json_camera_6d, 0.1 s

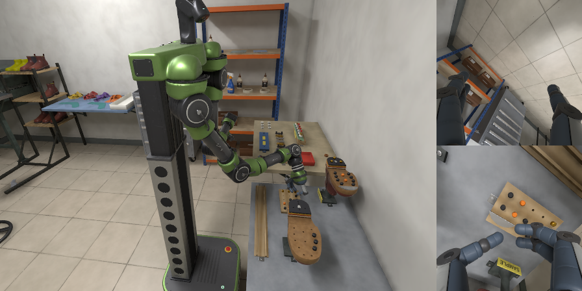R 415 257 1248, 2 87 49, -49 -42 77, 17, tips 0 -17 130, 12 16 130, -12 17 130. L 49 -20 1738, 9 54 84, -78 56 -28, 126, tips 0 75 145, 12 -74 147, -12 -74 147. Base. Camera 1703, -3 -88 -48
{"right": {"position": [0.415, 0.257, 1.248], "rotation": [-0.873, 0.255, -0.417, -0.488, -0.415, 0.768], "gripper": 0.017, "thumb": [0.000, -0.017, 0.130], "index": [0.012, 0.016, 0.130], "middle": [-0.012, 0.017, 0.130]}, "left": {"position": [0.049, -0.020, 1.738], "rotation": [0.622, 0.626, -0.471, -0.778, 0.562, -0.279], "gripper": 0.126, "thumb": [0.000, 0.075, 0.145], "index": [0.012, -0.074, 0.147], "middle": [-0.012, -0.074, 0.147]}, "base": [0.000, 0.000, 0.000]}

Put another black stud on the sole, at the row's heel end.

{"right": {"position": [0.411, 0.278, 1.303], "rotation": [-0.881, 0.251, -0.402, -0.473, -0.414, 0.778], "gripper": 0.017, "thumb": [0.000, -0.017, 0.129], "index": [0.012, 0.017, 0.130], "middle": [-0.012, 0.017, 0.130]}, "left": {"position": [0.049, -0.020, 1.739], "rotation": [0.622, 0.626, -0.471, -0.778, 0.563, -0.279], "gripper": 0.126, "thumb": [0.000, 0.075, 0.145], "index": [0.012, -0.074, 0.147], "middle": [-0.012, -0.074, 0.147]}, "base": [0.000, 0.000, 0.000]}
